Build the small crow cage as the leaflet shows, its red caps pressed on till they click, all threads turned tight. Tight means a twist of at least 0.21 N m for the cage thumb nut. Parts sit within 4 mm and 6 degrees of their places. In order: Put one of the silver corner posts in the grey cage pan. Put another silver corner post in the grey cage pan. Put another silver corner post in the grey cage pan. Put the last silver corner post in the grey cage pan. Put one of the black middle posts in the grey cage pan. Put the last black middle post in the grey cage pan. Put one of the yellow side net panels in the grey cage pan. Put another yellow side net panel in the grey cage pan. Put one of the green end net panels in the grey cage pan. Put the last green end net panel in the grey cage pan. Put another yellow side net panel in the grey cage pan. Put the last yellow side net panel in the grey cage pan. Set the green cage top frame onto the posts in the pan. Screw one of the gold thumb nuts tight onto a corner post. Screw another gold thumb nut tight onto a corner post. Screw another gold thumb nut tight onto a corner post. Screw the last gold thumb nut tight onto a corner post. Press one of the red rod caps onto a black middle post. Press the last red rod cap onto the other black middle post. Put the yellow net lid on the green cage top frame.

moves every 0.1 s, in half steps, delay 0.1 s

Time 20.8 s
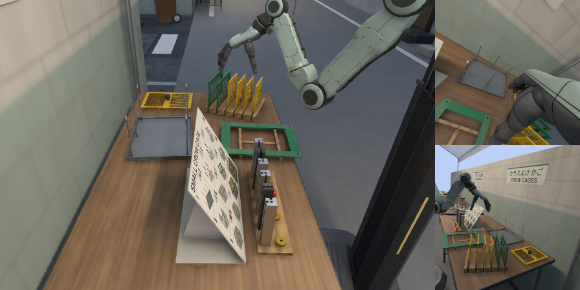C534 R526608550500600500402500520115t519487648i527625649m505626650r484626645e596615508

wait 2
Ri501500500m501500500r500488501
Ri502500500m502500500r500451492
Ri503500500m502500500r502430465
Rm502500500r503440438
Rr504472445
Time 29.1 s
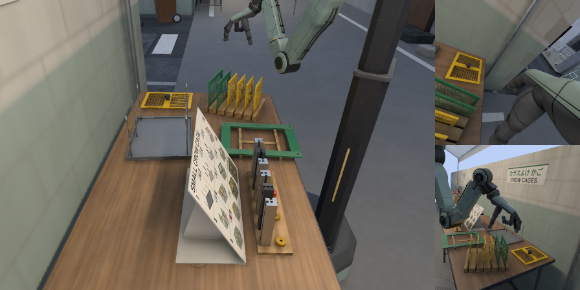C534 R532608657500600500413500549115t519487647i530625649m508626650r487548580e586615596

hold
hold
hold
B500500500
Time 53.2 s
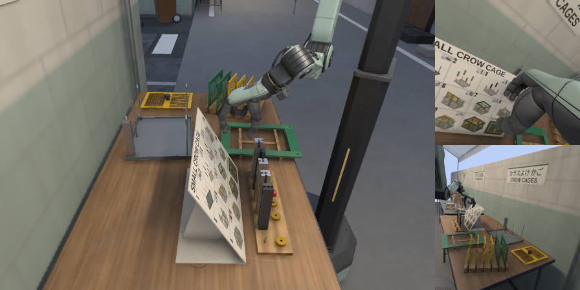C534 R524623450494600500404494528056t519519648i530594650m508594650r487549580e594585522

R571546468500466491500
R551542478499476493500
R527530486498486495500
R510518494
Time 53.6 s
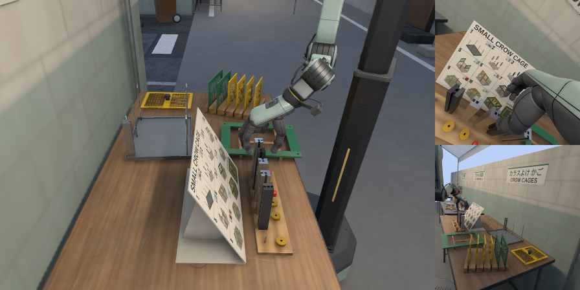C534 R541633443499600500400499503056t519519648i530594650m508594650r487549580e599587527

R501508498
hold
hold
hold
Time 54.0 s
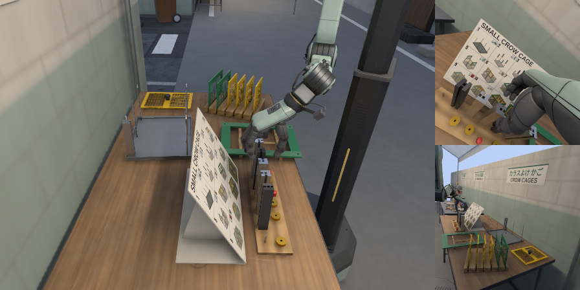C534 R542635442500600500400500501056t519519648i530594650m508594650r487549580e600588528

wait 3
R502506501t500503500i500497500m500497500
R502514501t500505500i500494500m500495500
R501524503m500495500
R499532502t500504500i500494500m500495500
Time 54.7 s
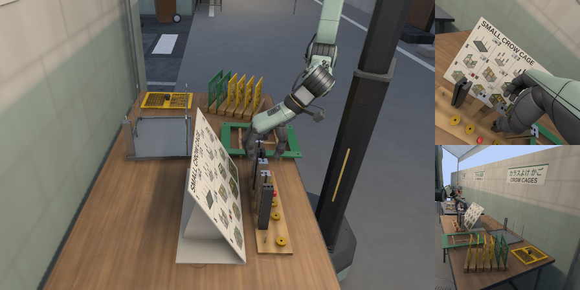C534 R542637443500600500400500501049t520522648i530590650m508590650r487549580e600588528

R500534500t500503500i500494500m500495500
R500532500t500503500i500494500m500495500
R500524500t500503500i500494500m500495500
R500514500t500504500i500494500m500495500
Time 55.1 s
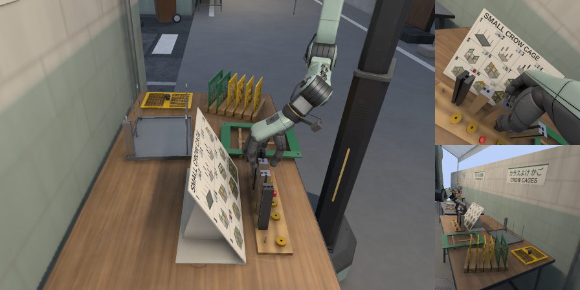C534 R542645443500600500400500501039t520525648i530582650m508584650r487549580e600588528

Rt500504500i500494500m500495500
Rt500504500i500494500m500495500
Rt500504500i500494499m500495500
Rt500504500i500493499m500495500
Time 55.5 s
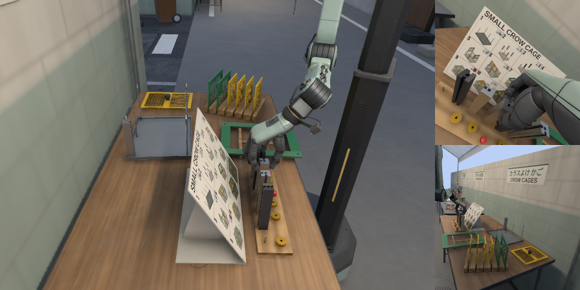C534 R542646443500600500400500501028t520530648i531575650m508578650r487549580e600588529

Rt500499500i500499500m500495500
Rt500503499i500498499m500499499
R500490500t501512497i499496498m500497498r500500498
R500474500t501519495i499492497m500495497r500500496
